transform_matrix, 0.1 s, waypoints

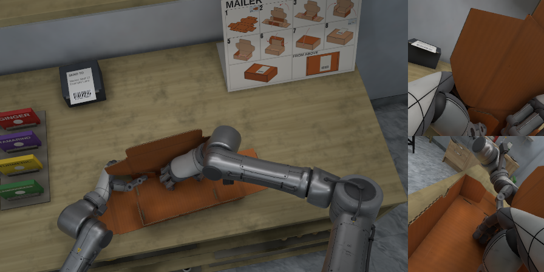R 589 -97 18, 2 1 -100, 1 100 1, 66, tips 12 10 133, 24 92 135, 6 92 135, -11 94 131. L 638 20 44, 10 -88 -46, -99 -4 -14, 2, tips 16 -33 133, 23 -52 135, 7 -51 135, -11 -53 130. Base. Camera 162 -68 1298, 40 -8 -91, -20 -98 0
right matrix: -1.000 0.007 0.022 0.589 0.008 1.000 0.007 -0.097 -0.022 0.007 -1.000 0.018; gripper: 0.066; thumb: 0.012 0.010 0.133; index: 0.024 0.092 0.135; middle: 0.006 0.092 0.135; ring: -0.011 0.094 0.131
left matrix: -0.108 -0.989 0.099 0.638 -0.466 -0.038 -0.884 0.020 0.878 -0.142 -0.456 0.044; gripper: 0.002; thumb: 0.016 -0.033 0.133; index: 0.023 -0.052 0.135; middle: 0.007 -0.051 0.135; ring: -0.011 -0.053 0.130
base: 0.000 0.000 0.000

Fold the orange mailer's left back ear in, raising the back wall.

right matrix: -1.000 0.013 0.014 0.583 0.013 1.000 0.003 -0.103 -0.014 0.003 -1.000 0.041; gripper: 0.071; thumb: 0.012 0.008 0.134; index: 0.025 0.095 0.136; middle: 0.007 0.094 0.136
left matrix: -0.101 -0.990 0.094 0.638 -0.473 -0.036 -0.881 0.018 0.875 -0.133 -0.465 0.033; gripper: 0.000; thumb: 0.019 -0.062 0.122; index: 0.020 -0.034 0.127; middle: 0.005 -0.041 0.130
base: 0.000 0.000 -0.001
